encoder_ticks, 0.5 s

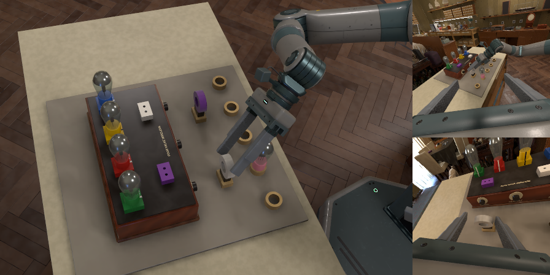R joints 42 49 -34 126 -140 81 74, 671 -277 98, 75 16 -65, -19 -88 -43, 78. L joints 58 32 -23 137 -96 79 16, 485 30 303, 29 -86 -42, -95 -32 0, 128. Torso joints 660. Camera 1045 123 949, -34 -46 -82, -86 51 8
2522,2608,1666,3480,453,2965,2886,78,2707,2416,1781,3609,955,2950,2226,128,660

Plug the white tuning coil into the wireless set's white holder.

2487,2603,1659,3465,419,2927,2880,78,2707,2416,1781,3609,954,2950,2226,128,660
